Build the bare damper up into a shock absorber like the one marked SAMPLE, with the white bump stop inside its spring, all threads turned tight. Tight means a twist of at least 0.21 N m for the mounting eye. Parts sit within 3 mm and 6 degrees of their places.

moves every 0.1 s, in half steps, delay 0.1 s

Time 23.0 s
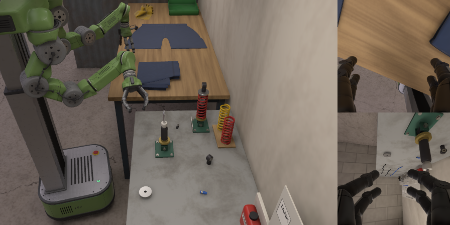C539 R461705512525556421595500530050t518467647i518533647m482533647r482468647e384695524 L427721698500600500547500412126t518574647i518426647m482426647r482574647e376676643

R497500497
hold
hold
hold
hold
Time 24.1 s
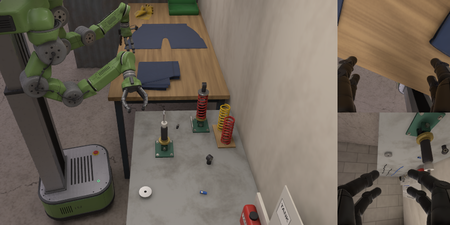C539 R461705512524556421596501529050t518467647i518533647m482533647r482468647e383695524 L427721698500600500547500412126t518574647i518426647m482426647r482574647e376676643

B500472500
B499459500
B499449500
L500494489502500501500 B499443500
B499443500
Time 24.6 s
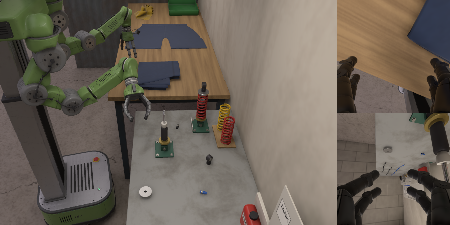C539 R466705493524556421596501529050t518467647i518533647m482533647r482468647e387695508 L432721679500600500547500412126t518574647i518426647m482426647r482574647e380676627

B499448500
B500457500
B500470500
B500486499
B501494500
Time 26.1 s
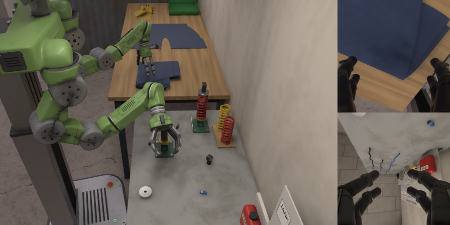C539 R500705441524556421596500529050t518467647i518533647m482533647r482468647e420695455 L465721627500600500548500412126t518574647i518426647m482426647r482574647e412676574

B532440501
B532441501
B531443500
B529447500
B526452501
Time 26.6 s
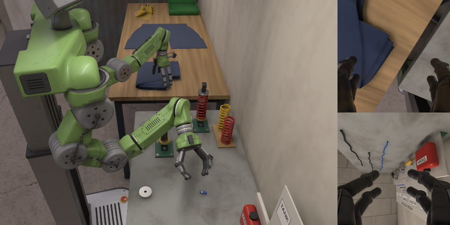C539 R526705414524556421596501529050t518467647i518533647m482533647r482468647e446695429 L491721600500600500548500412126t518574647i518426647m482426647r482574647e438676548

B523457501
B519464500
B516471500
B512479500
B507488500
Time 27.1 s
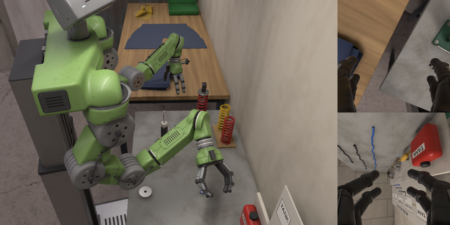C539 R542705398524556421595501530050t518467647i518533647m482533647r482468647e463695411 L507720584500600500548500412126t518574647i518426647m482426647r482574647e455676530

hold
hold
hold
hold
hold
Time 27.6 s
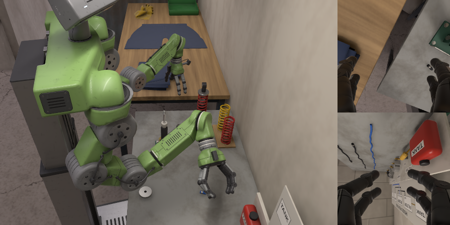C539 R542705397524556421595500530050t518467647i518533647m482533647r482468647e465695408 L507721583500600500548500412126t518574647i518426647m482426647r482574647e457676527

hold
hold
hold
hold
R504500523504486502500
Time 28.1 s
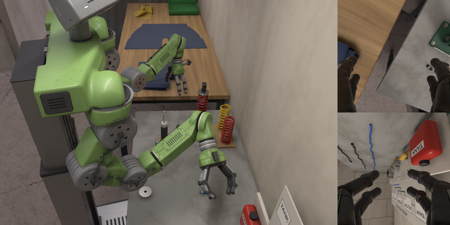C539 R543705397524556421596501530050t518467647i518533647m482533647r482468647e465695408 L508721583500600500548500412126t518574647i518426647m482426647r482574647e457676527

R511504548509470504500
R514504571515456506500
R518504587518446509500
R521504597518440514500
R523504598515440515500
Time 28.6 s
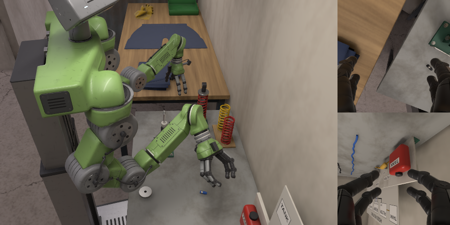C539 R548707415546566440579501562050t518467647i518533647m482533647r482468647e463696408 L508721583500600500548500412126t518574647i518426647m482426647r482574647e457676527

R525504599515440515500
R525504599515440517500
R525502599512438518500
R525500597510438519500
R527500598508438523500
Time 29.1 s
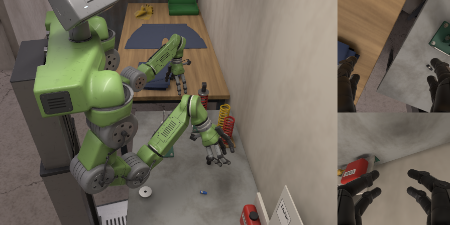C539 R555708443557579479533502594050t518467647i518533647m482533647r482468647e467696412 L508721583500600500548500412126t518574647i518426647m482426647r482574647e457676527

R526500599506440522500
R526500599502440520500
R529500598500438522500
R529500598498438521500
R528502600496440520500e572464556
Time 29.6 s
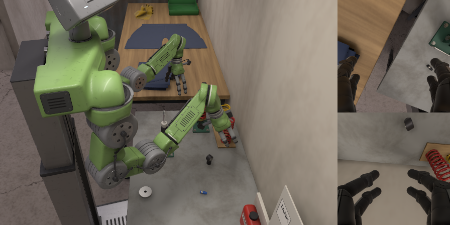C539 R562709472542590508477502597050t518467647i518533647m482533647r482467647e481690422 L508721583500600500548500412126t518574647i518426647m482426647r482574647e457676527

R527504602494440521500e576458563
R529506603492440520500e578448569
R529510603491440518500e576442572 Le502498501
R527512598489444515500
R520510577492456510500
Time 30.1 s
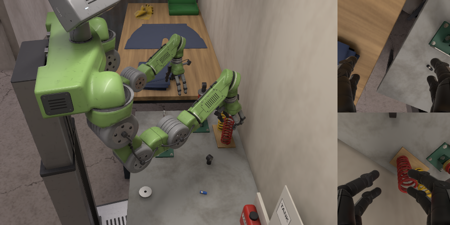C539 R569713500516597516429500570050t518467647i518533647m482533647r482468647e501677440 L508721583500600500548500412126t518574647i518426647m482426647r482574647e457676527

R513506553494470504500
R505504524497486501500
hold
R500498496
hold
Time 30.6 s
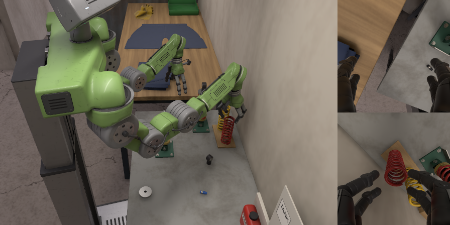C539 R572714510510599514417500556050t518467647i518533647m482533647r482468647e509667451 L508721583500600500548500412126t518574647i518426647m482426647r482574647e457676527

R499502497
R496524500
R492546503
R494552504
R497548501
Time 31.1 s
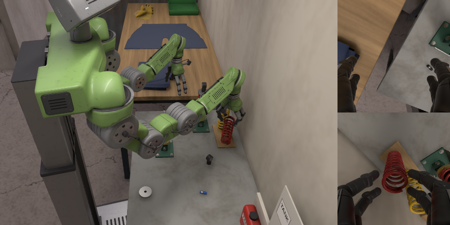C539 R571721511510599514417500556050t518467647i518533647m482533647r482468647e509670451 L508721583500600500548500412126t518574647i518426647m482426647r482574647e457676527

R498540499
R498534499
R500518500
R499506497
R499498497
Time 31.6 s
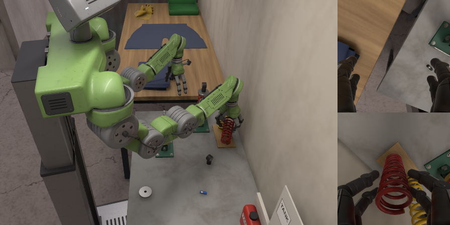C539 R571730512510599514417500556050t518467647i518533647m482533647r482467647e508674451 L508721583500600500548500412126t518574647i518426647m482426647r482574647e457676527

hold
hold
hold
R499496497
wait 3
Rt500505500i500494500m500494500r500506500
Rt500511500i500488500m500488500r500512500 L499498497
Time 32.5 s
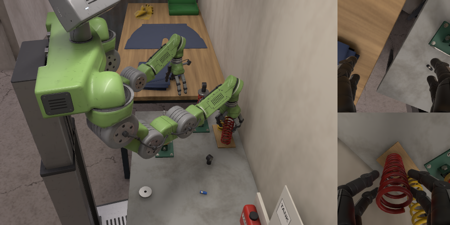C539 R571730512510599514417500556050t518467647i518533647m482533647r482467647e508674451 L508721583500600500548500412126t518574647i518426647m482426647r482574647e457676527

R497500497t500512500i500487500m500488500r500512500
Rt500502500i500496499m500496499r500504499
R499502497t500509497i500484494m500486495r500514495
R499502497t500517493i500472488m500475489r500526489
Rt500521491i500468486m500471487r500530486
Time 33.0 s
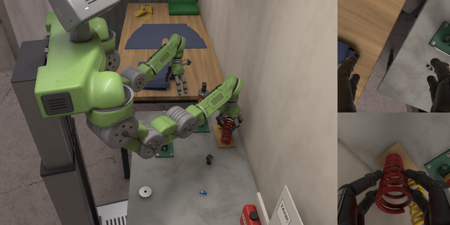C539 R571730512510599514417500556037t518474647i518527647m482525647r482475647e508674451 L508721583500600500548500412126t518574647i518426647m482426647r482574647e457676527

Rt500519492i500471488m500474489r500527488
Rt499518493m500476490r500526489e501498498 Le502498501
R499492497m500476491r500525490e501494498 L499492497e502494501
R499482497e501484498 L499482497e502484501
R499468497t499519493i500469488m500474490r500527489e503472499 L499470497e502474501
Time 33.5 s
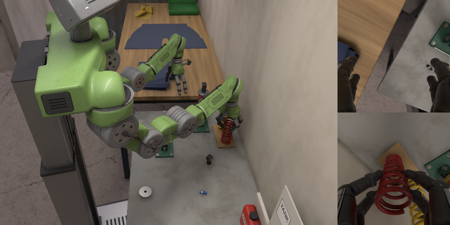C539 R571730512510599514417500556035t519475646i518526646m482523645r482477645e508673450 L508720583500600500548500412126t518574647i518426647m482426647r482574647e457675527

R499456497t499522491i500466485m500471487r500531486e502466501 L497460497e502466501
R497452497t499525490i500462482m500467485r500534484e504464502 L497458497e503466503
R496456498t499526488i500460480m500465483r500536482e504462502 L497462497e503468503
R498462499e504464502 L499466497e503468503
R499466497m500466483e504466502 L499468497e503468503
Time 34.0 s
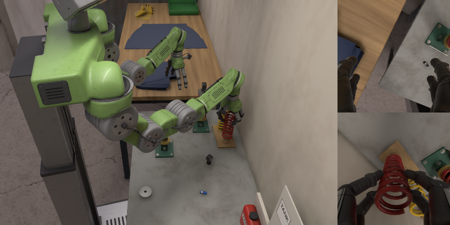C539 R571720512510599514417500556034t519476646i518526646m482522645r482477645e508665450 L508711583500600500548500412126t518574647i518426647m482426647r482574647e457667527

R499464497e502466501 L499466497e503468503
R497466497e502466501 L497466497e503470503
R497464497e502466501 L497466497e503470503
R497466497e502466501 L497468497e503470503
R499466497e504466502 L499468497e503470503
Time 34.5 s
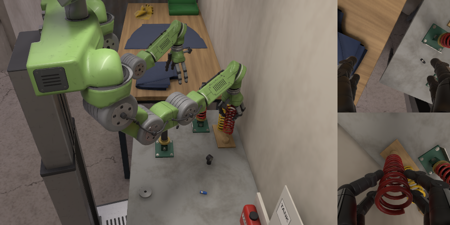C539 R571712512510599514417500556034t519476645i518526646m482522645r482478645e508657450 L508702583500600500548500412126t518574647i518426647m482426647r482574647e457658527

R497468497e504468502 L499470497e503472503
R497466497e502468501 L499470497e503472503
R497466497e502468501 L497468497e501470503
R497468497e504466502 L497468497e501470503
R497466497e504466502 L497466497e503468503
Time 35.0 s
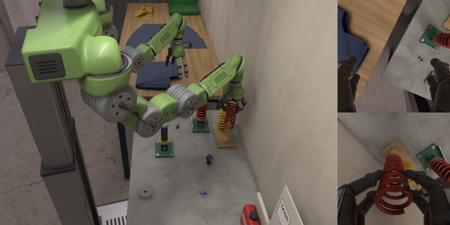C539 R571704512510599514417500556034t519476645i518526646m482522645r482478645e508649450 L508694583500600500548500412126t518574647i518426647m482426647r482574647e457650527

R499464497e504466502 L497466497e504468502
R499466497i501460480m501466484r501535483e504466502 L499468497e503472503
R497468497e502468501 L499472497e503474503
R497466497e502468501 L499468497e503472503
R497468497e504468502 L497470497e503472503
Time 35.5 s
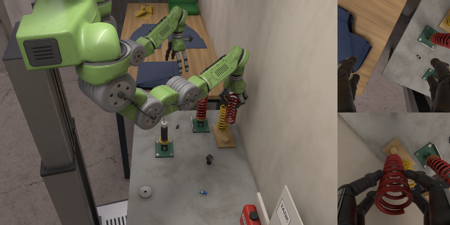C539 R571696512510599514417500556034t519476645i518526646m482522645r482478645e508640450 L508686583500600500548500412126t518574647i518426647m482426647r482574647e457642527

R497468497e504468502 L497470497e503470503
R497468497e504468502 L497470497e503470503
R499466497i501460480m501466484r501535483e503466499 L497466497e502470501
R499464497i501460480m501466484r501535483e504466502 L497466497e504468502
R498466495i501460480m501466484r501535483e504468502 L499470497e503472503
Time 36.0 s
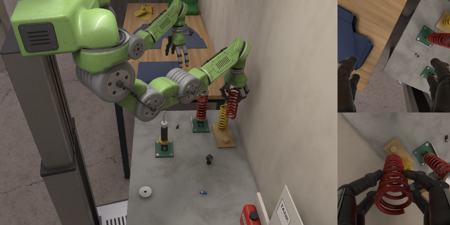C539 R571688512510599514417500556034t519476645i518526646m482522645r482478645e508632450 L508678583500600500548500412126t518574647i518426647m482426647r482574647e457634527

R497468497i501460480m501466484r501535483e502468501 L499470497e503474503
R497470497i501460480m501466484r501535483e503468499 L497470497e502472501
R497476497i501460480m502466484r502535483e503470499 L497478497e502476501
Ri502460480m502466484r502535483e503482499 Le502488501
Ri502460480m502466484r502535483
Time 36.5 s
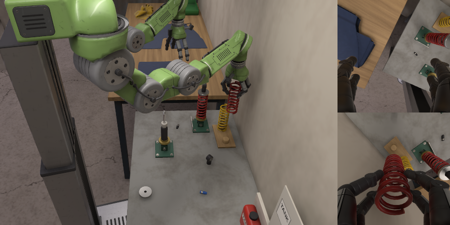C539 R571681512510599514417500556034t519476645i518526646m482522645r482478645e508625450 L508671583500600500548500412126t518574647i518426647m482426647r482574647e457626527

Ri502460480m502466484r502535483e504496502 Le504500502
Ri502460480m502466484r502535483
Ri502460480m502466484r502535483
R493494497i502460480m502466484r502535483
R469488492i502460480m502466484r502534483
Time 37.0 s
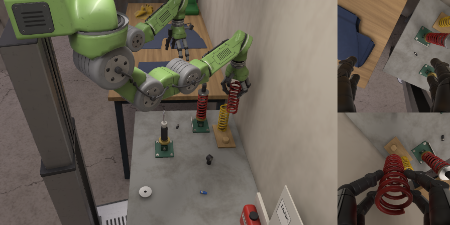C539 R571681512510599514417500556034t519476645i518526646m482522645r482478645e508624450 L508671583500600500548500412126t518574647i518426647m482426647r482574647e457626527

R441484487500502500500i502460480m502466484r502534483
R408480482500506500500i502460480m502466484r502534483
R384474478500508500500i502460480m502466484r502534483
R372472476500508500500i502460480m502466484r502534483e420536463
R367472476499508502500i502460480m502466484r502534483e426528463
